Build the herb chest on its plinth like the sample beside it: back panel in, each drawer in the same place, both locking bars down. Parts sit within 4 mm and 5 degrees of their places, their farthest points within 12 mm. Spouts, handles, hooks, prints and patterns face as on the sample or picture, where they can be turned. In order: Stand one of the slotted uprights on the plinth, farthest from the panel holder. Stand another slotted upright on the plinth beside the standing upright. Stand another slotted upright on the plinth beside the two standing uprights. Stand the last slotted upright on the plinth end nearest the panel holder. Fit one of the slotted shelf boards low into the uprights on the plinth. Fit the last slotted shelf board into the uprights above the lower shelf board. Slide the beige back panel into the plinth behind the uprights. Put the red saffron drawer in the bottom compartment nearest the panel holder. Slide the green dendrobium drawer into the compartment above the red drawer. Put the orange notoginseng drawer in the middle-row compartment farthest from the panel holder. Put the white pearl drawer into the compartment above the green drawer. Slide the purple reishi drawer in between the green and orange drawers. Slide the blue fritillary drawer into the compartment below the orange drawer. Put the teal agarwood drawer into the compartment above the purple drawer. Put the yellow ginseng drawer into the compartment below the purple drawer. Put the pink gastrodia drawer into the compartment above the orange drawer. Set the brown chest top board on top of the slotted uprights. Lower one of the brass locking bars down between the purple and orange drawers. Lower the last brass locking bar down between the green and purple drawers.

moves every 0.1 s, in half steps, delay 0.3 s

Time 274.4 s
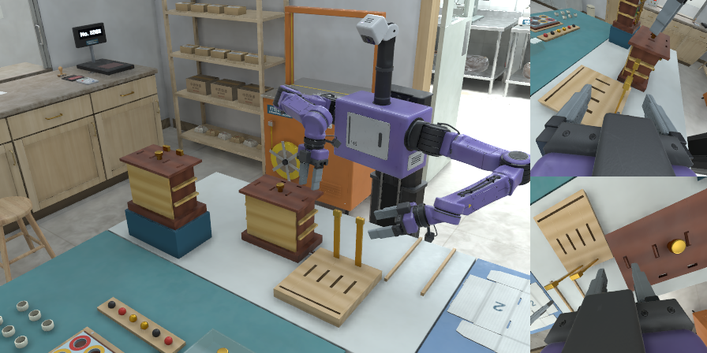C527 R537687607487598486433502575046e522641695 L580701567414537535536495593094e693670598

R555506449493486508500
R530502471
R511500487
hold
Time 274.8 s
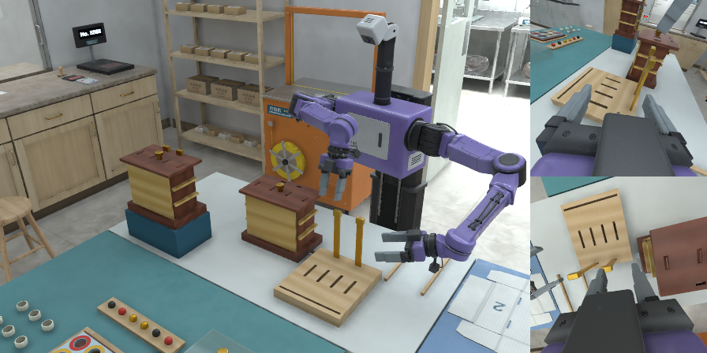C527 R552690592482596477423501564046e536644685 L583712556411525537538500592094e686669593

hold
L500500500
hold
hold
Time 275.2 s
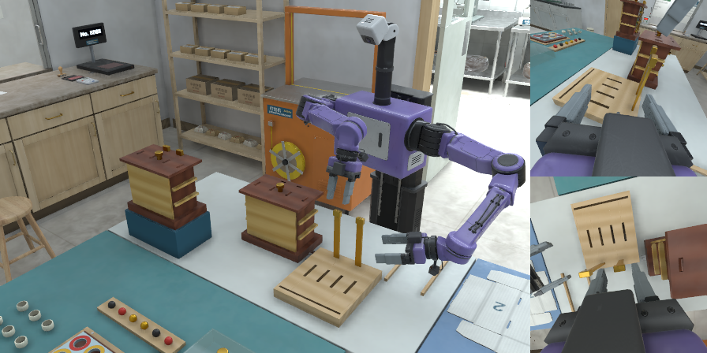C527 R556690588481595475421500561046e542645682 L583712555410524536538501593094e686670593

R500512500
R500526500
R501544502
R501554502498500501500e482522500
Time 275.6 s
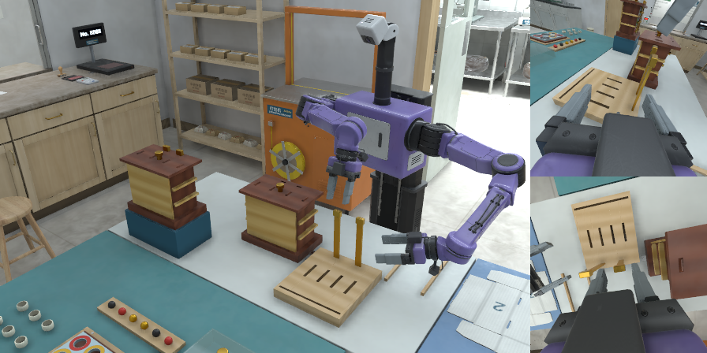C527 R556690588481595475421500561046e541645682 L583712555410524536538501593094e686670593

R501552502
R500542500
R500524500
hold
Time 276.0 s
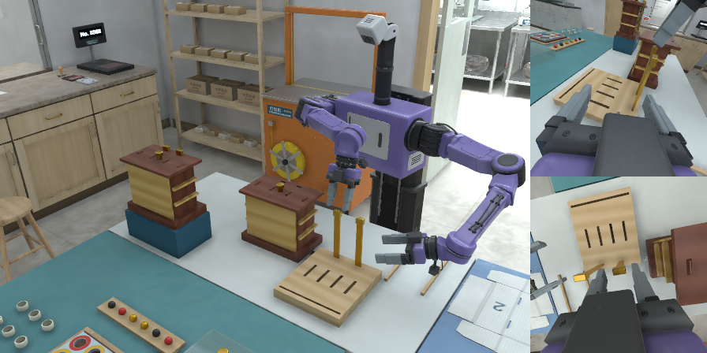C527 R556697588481595475421500561046e540647682 L583712555410524536538501593094e686670593

hold
R501500502500500500460
R501500502500500500460
R500500500500500500474
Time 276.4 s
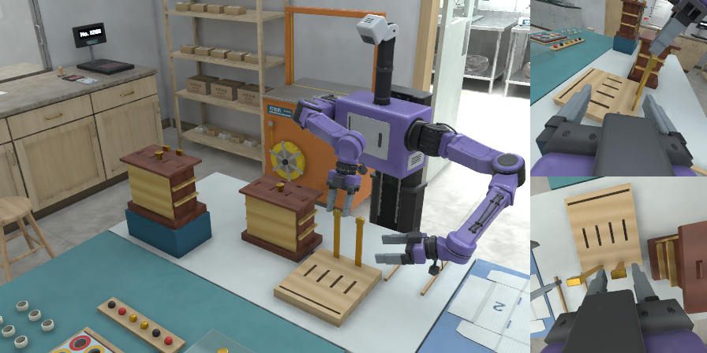C527 R556701588480595474421500561046e539650682 L583712555410524536538501593094e686670593

hold
R500496500
R500480500
R498460501
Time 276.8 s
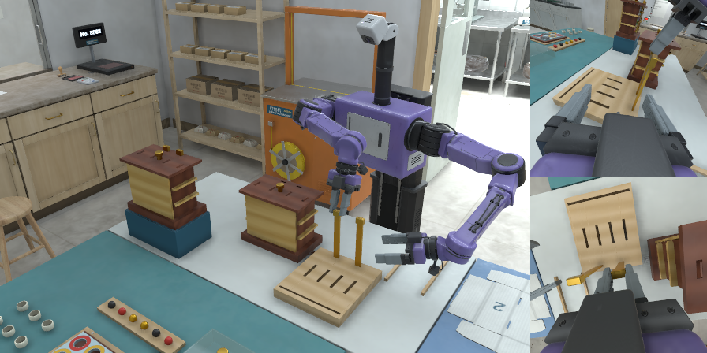C527 R556701588480595474421500561025e539650682 L583712555410524536538501593094e686670593

R498444501
R500442500
R500456500
hold
